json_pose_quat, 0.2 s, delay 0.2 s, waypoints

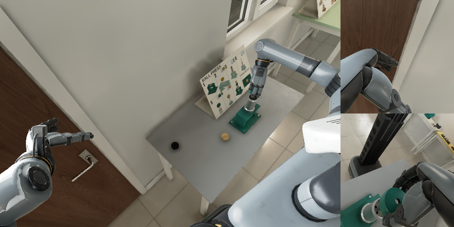R 478 -447 286, 5 -3 -100, -56 82 -5, 51, tips 18 7 124, 26 75 125, 6 74 124, -14 43 56. L 493 345 682, 41 -62 -66, -81 -59 5, 96, tips 17 13 122, 29 -106 123, 6 -107 125, -18 -107 121. Camera 109 230 1102, 52 -24 -82, -55 -83 -10
{"right": {"position": [0.478, -0.447, 0.286], "rotation": [0.018, -0.296, 0.955, -0.021], "gripper": 0.051, "thumb": [0.018, 0.007, 0.124], "index": [0.026, 0.075, 0.125], "middle": [0.006, 0.074, 0.124], "ring": [-0.014, 0.043, 0.056]}, "left": {"position": [0.493, 0.345, 0.682], "rotation": [0.206, 0.818, -0.403, 0.355], "gripper": 0.096, "thumb": [0.017, 0.013, 0.122], "index": [0.029, -0.106, 0.123], "middle": [0.006, -0.107, 0.125], "ring": [-0.018, -0.107, 0.121]}}

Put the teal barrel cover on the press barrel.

{"right": {"position": [0.478, -0.448, 0.282], "rotation": [0.015, -0.296, 0.955, -0.019], "gripper": 0.036, "thumb": [0.018, 0.028, 0.122], "index": [0.025, 0.065, 0.123], "middle": [0.006, 0.063, 0.121]}, "left": {"rotation": [0.204, 0.817, -0.402, 0.359], "index": [0.029, -0.106, 0.124]}}
